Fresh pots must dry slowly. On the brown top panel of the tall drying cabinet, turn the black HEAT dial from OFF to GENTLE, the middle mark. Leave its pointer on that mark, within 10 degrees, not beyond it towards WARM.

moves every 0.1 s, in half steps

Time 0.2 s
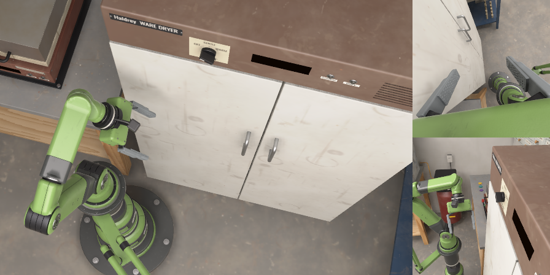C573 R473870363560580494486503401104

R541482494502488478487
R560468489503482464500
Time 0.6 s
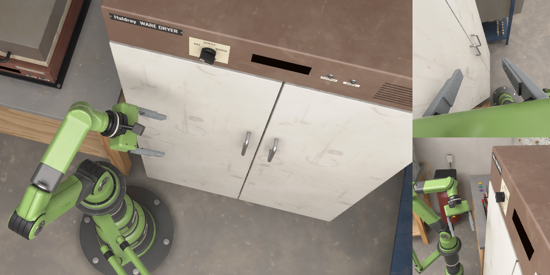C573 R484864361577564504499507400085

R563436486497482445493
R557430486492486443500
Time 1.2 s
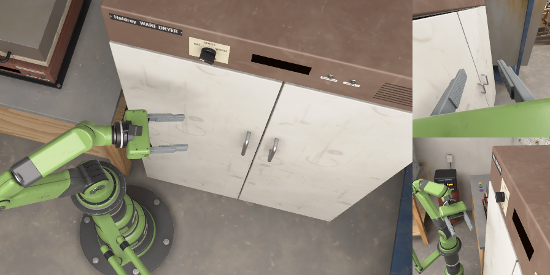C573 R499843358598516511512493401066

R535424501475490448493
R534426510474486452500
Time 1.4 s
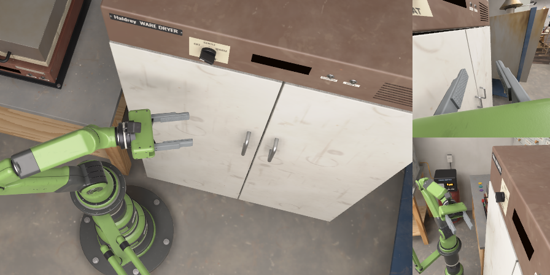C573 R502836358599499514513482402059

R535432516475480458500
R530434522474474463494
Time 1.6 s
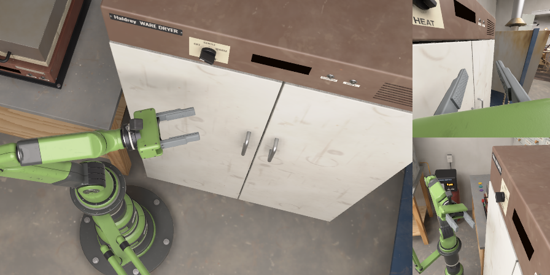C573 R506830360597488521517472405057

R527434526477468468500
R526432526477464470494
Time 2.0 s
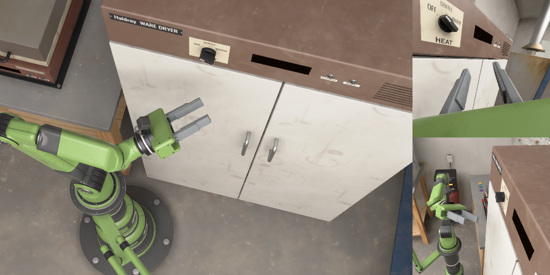C573 R510816365585475546532455417045

R501422525480450478500
R494428524478450478494
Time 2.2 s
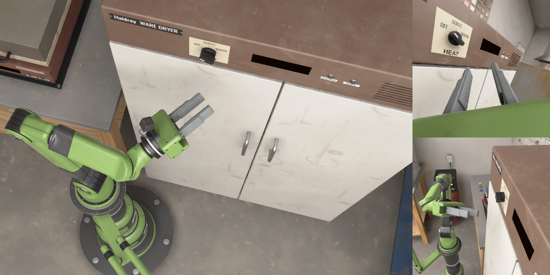C573 R510809367575473561542447426038

R488436520475452480500
R483442517473452481493
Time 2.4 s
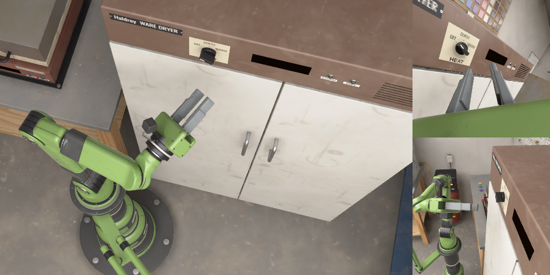C573 R509803369562475574549438438032

R478452515470454480500
R477466513468456480500
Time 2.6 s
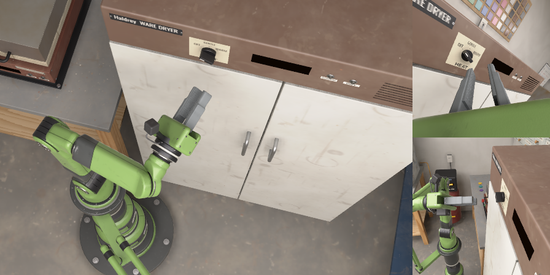C573 R507798370549479585553429453028

R478480509466458479500
R480492504464462480500
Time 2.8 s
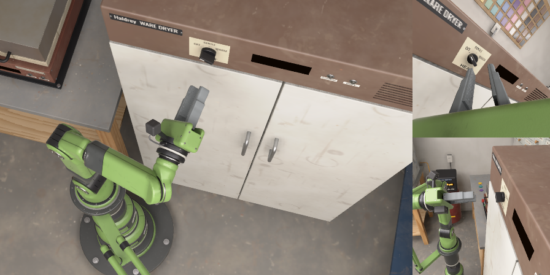C573 R505796371535487593553421469028

R485504500467470481500
R491508499473478485500
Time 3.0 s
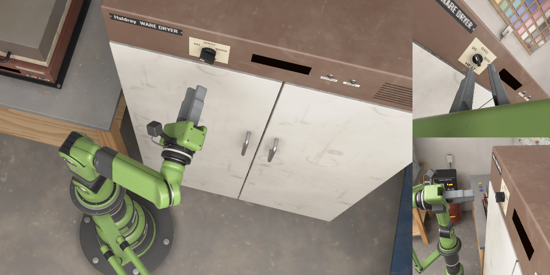C573 R503797370526496597550415483028

R497508499484488491500
hold
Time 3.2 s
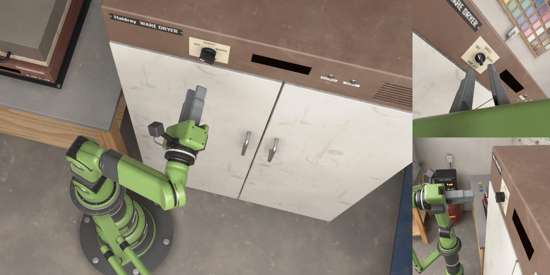C573 R503798370522500597549413489028

hold
hold
R508504531
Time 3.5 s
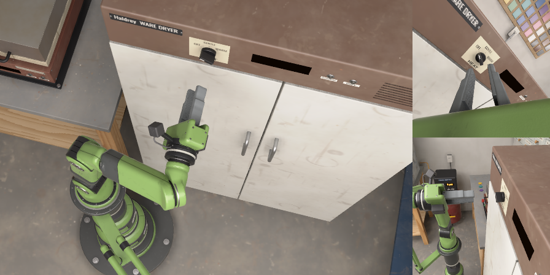C573 R503798370522500597549413489028

R518508562
R524510581500502500500
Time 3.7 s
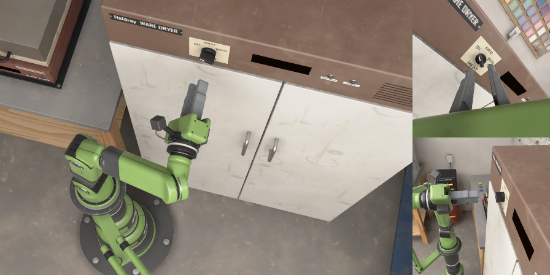C573 R505798376522500598549413489028

R524510577
R518506566
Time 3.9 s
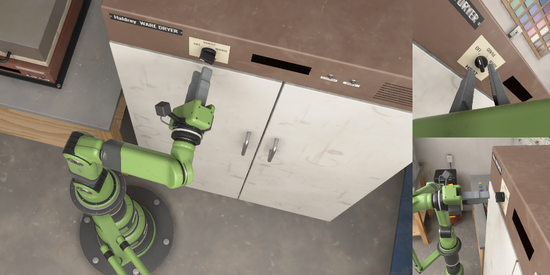C573 R507799383523500597549413489028

R514504551
R508500531
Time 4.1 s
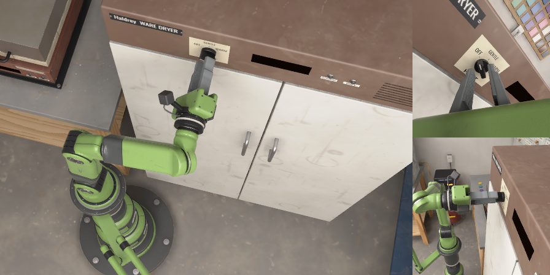C573 R508800389523500597549413489028

R507500517
hold
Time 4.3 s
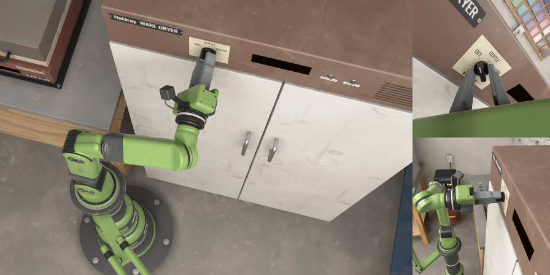C573 R509800391523500597549413488028

hold
hold
R500500500500500500480
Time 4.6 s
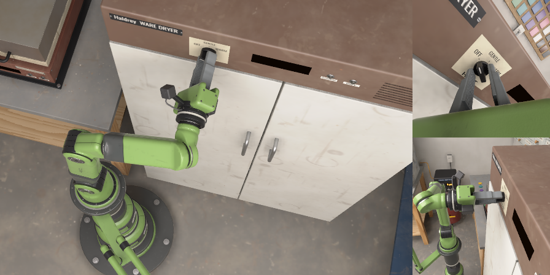C573 R509800391523500597549413488028

hold
hold
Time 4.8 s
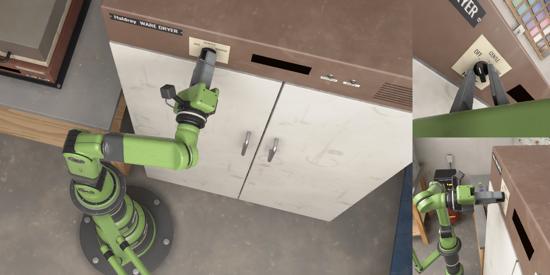C573 R509800391523500597549413489023

hold
hold
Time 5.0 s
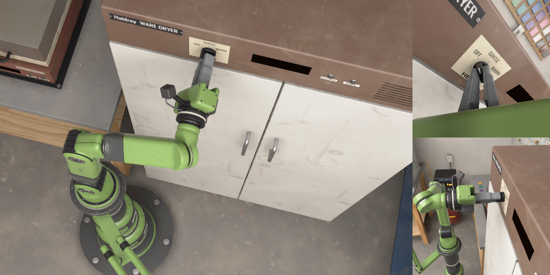C573 R509799391523500597549413488010

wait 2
R498502501500500500497
hold
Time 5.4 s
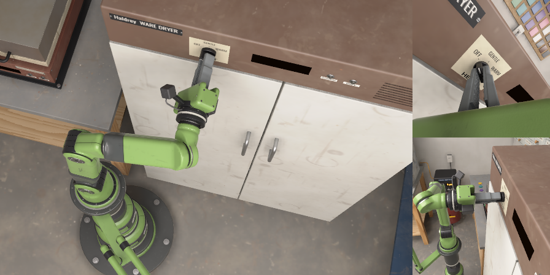C573 R509799391523500597549413488010

hold
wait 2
R498502501505500524500
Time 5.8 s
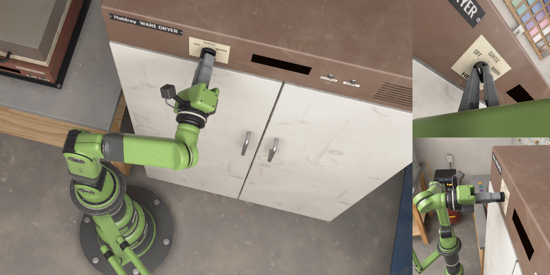C573 R509799391523500597549413488010

R498502501512500551500
R498502501518500577500
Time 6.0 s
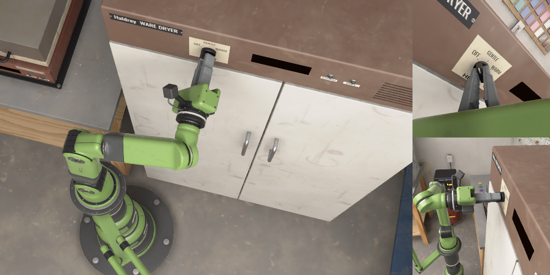C573 R509799391523500597561422485010

R498502501522500588500
R498502501522500593500
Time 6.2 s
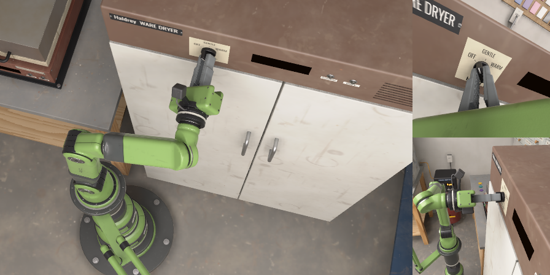C573 R509799391523499597580443481010

R498502501522500588500
R498502501517500571500
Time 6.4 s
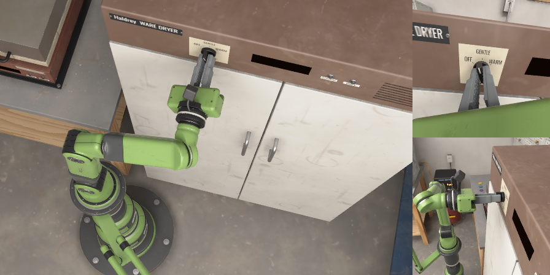C573 R509799391524499597593471477010

R498502501511500549500
R498502501506500530500
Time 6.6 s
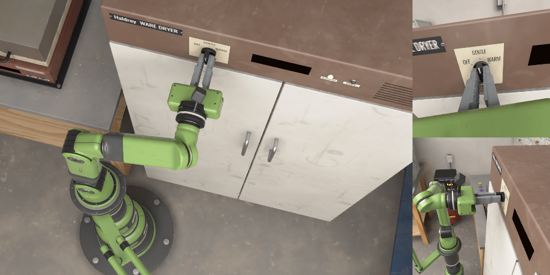C573 R509799391524499597597489476010

R498502501503498518518
hold
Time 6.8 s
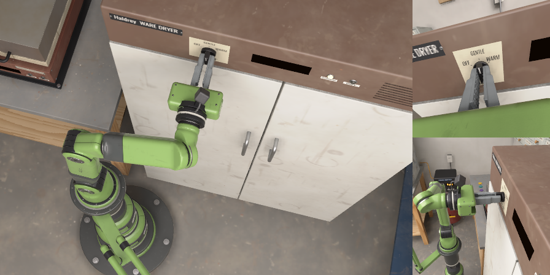C573 R509799391523499597597496477010

hold
hold
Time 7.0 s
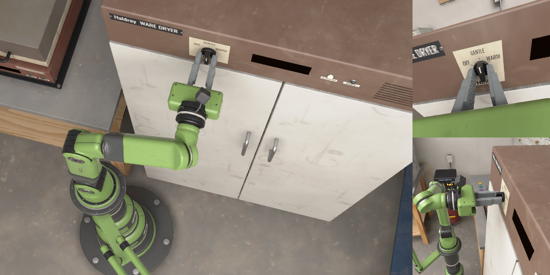C573 R509800391523500597597497477028

hold
hold
hold
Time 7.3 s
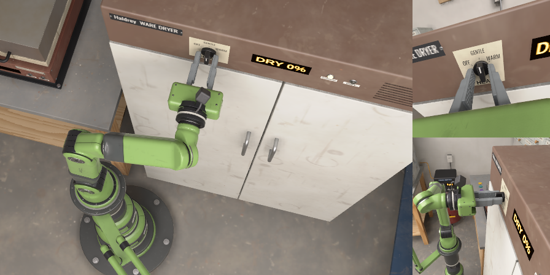C573 R509800391523500597597497477028

R495500476500502500507
R489500451500502500532
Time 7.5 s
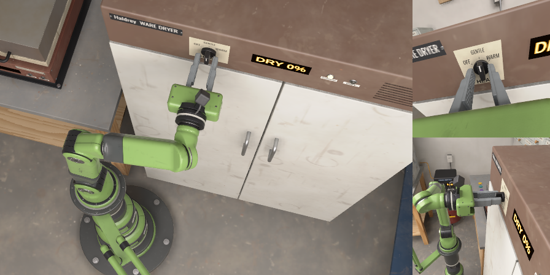C573 R508800389524500597597497477028

R482500428
R479500420
